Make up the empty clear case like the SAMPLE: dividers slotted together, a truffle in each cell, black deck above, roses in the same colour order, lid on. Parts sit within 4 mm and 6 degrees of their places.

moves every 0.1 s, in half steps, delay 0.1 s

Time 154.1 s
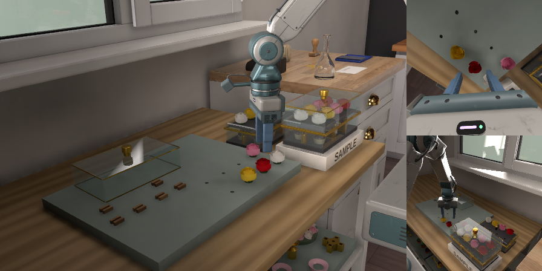C521 R533600486500600500487500599056e596481484

hold
R501514502
R502532503
R501552502
R500562500
R502552499
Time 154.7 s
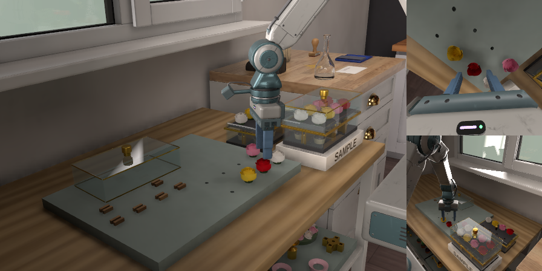C521 R533608487500600500487500599056e590485487

R503532501
hold
R500504500
hold
R500500500500500500478
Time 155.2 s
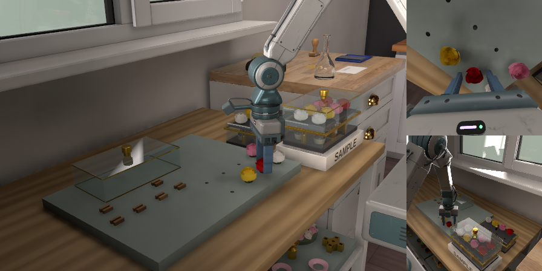C521 R533614486500600500487500599056e587486488

hold
R500498500
R500498500500500500495
R500490500
R500476500
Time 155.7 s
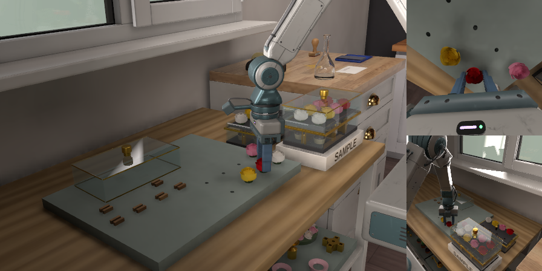C521 R533614486500600500487500599038e587486488

R499448503
R501418506
R505398516
R510394531
R515404552
